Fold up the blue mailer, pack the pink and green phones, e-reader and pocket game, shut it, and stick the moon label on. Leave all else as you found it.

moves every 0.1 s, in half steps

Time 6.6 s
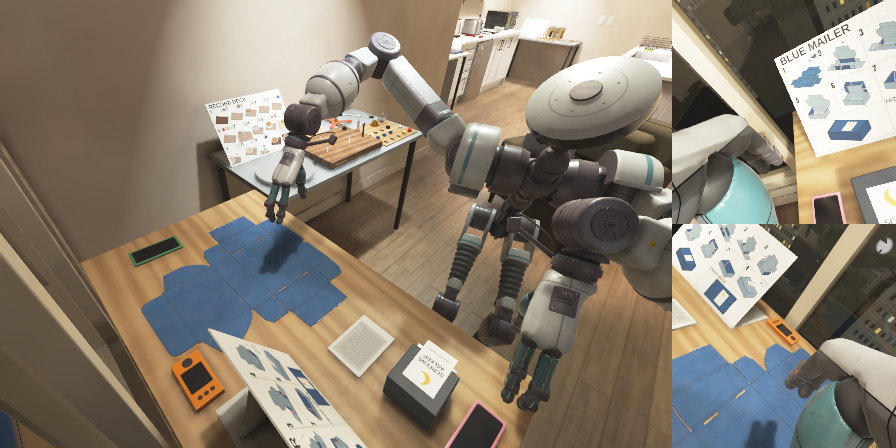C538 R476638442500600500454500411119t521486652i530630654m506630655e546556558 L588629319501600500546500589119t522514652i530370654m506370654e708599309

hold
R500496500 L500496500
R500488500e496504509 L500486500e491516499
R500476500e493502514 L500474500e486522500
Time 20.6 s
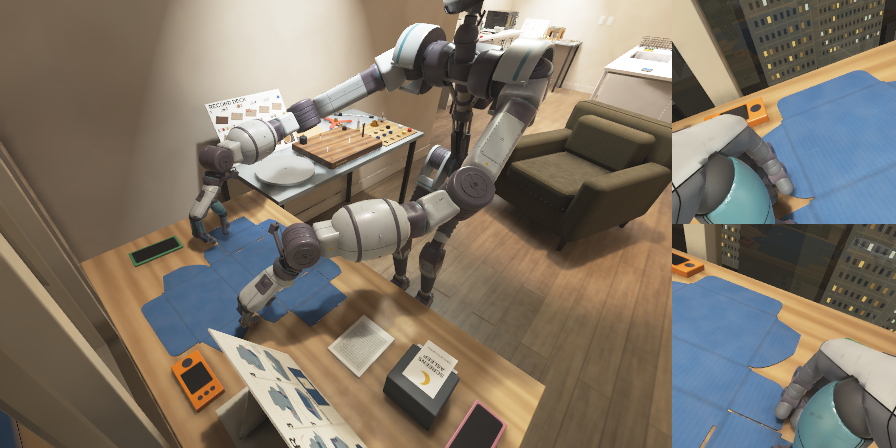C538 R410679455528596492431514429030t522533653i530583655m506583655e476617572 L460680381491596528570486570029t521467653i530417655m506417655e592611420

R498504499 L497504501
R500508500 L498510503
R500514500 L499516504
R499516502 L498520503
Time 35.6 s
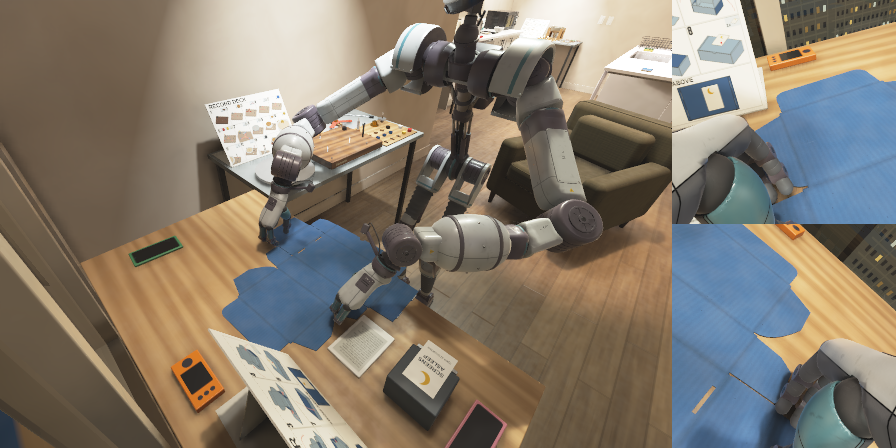C538 R463682460512596525437527427033t522533653i531589656m506583654e481626580 L518683387485594530563486576030t521467653i530417655m506415654e658624406

R521502526503506499500i500496500 L512508521501508498500m500500502
R522502525503506499500i500495499 L511508522503508499500m500500501
R522500525501506498500 L511506522504508498500m500501501
R522500525501506498500i499497499 L511506522504508498500
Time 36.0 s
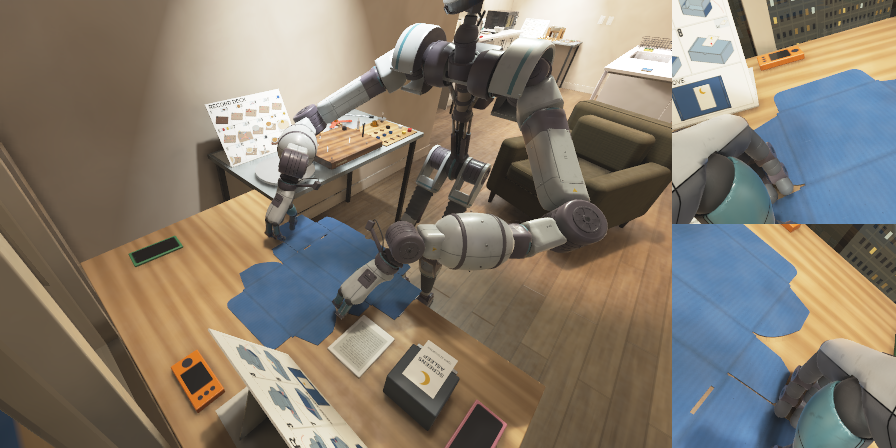C538 R467682465513596525434527430031t522533653i531585655m506583654e481627585 L520682391486594531567486573030t521467653i530417655m506416655e661624406

R515500520 L510506517503506499500
hold
R503502502 L503508502501502498500m500501500
hold
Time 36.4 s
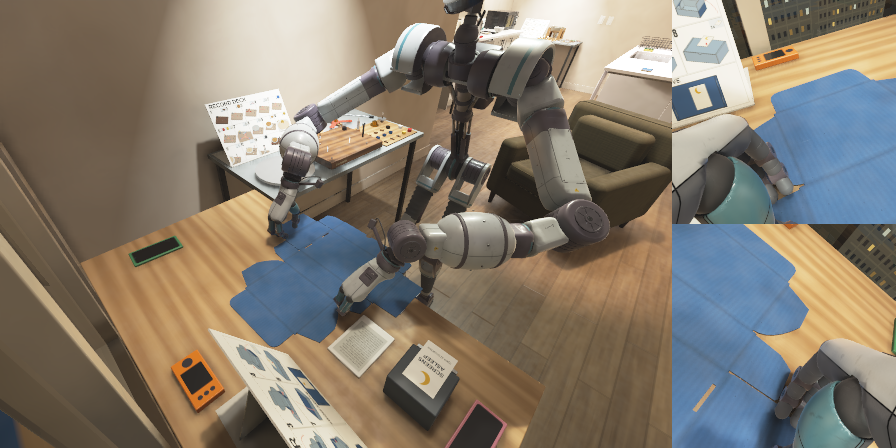C538 R469682468514596525433528431030t522532653i529583654m506583654e482628587 L521682393487594531569486571030t521467653i530417655m506416655e662624406

R500502500 Lm499501499
R492500494
R477498487500498500500
R476496486
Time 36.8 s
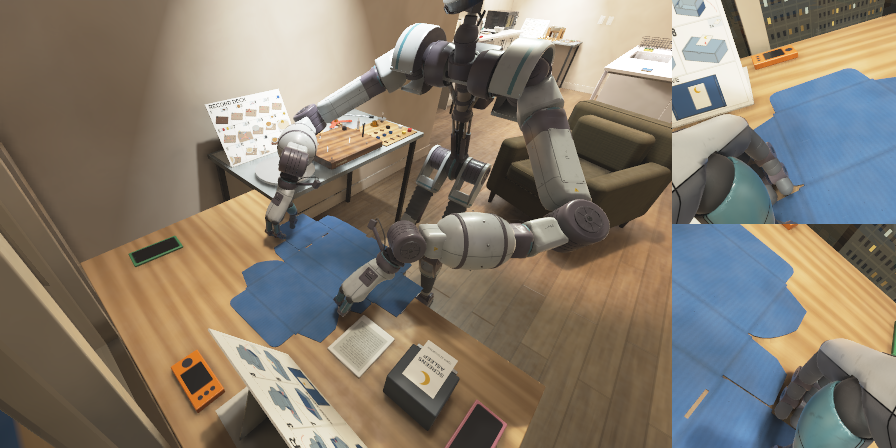C538 R467682466514596525433528431030t522532653i529583654m506583654e481627586 L521683393487594531569486571030t521467653i530417655m505417654e662624406

R487498491501498498500
L502504501
Lm500499501
hold
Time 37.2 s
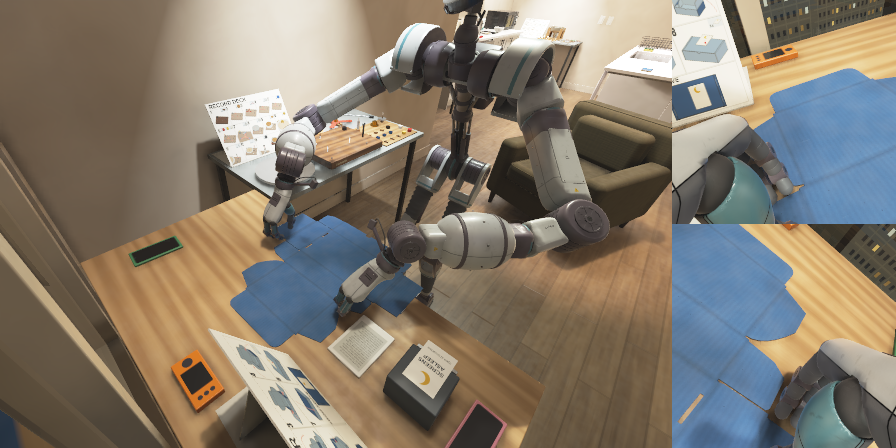C538 R466681465514596526434529430030t522532653i529583654m506583654e481627585 L521683393487594532569486571030t521467653i530417655m505417654e662624406

Lm500499501
R500504500
R500508500
R500514500 Lm500498500
R499516502
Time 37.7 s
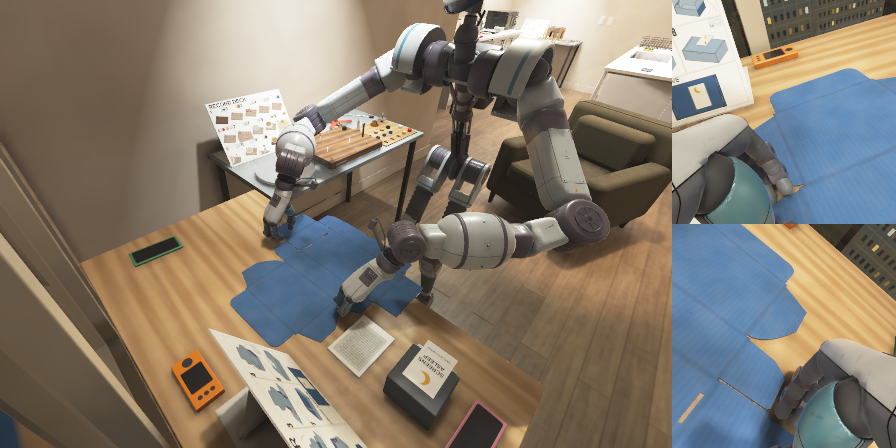C538 R466683465514596526434529430030t522532653i529583654m506583654e481627585 L521683393487594532569486571030t521467653i530417655m506417654e662624406

R501518503
hold
R502512504 Lm500499501
R507512507i501503501
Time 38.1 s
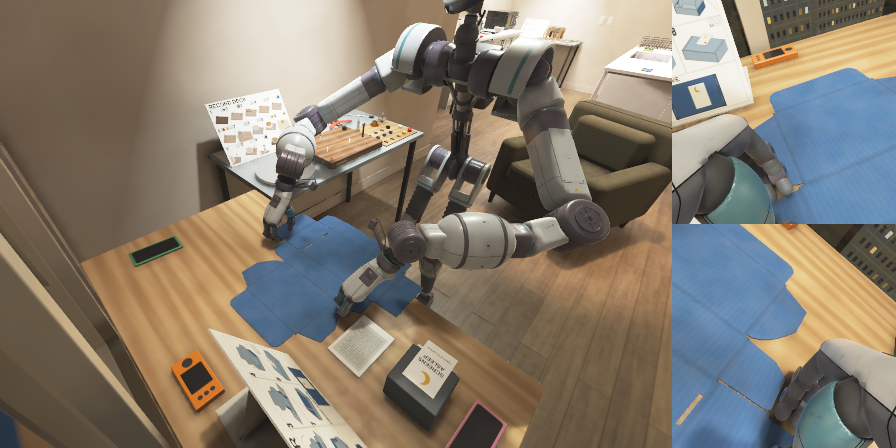C538 R465683465514596524434527430029t522532653i529581654m506583654e482628585 L522683393487594532569486570030t521467653i530417655m506416654e662624406

R511510512
R514512515i501503502
R511512515i500503502
R513512514i500503501 Lm500499501
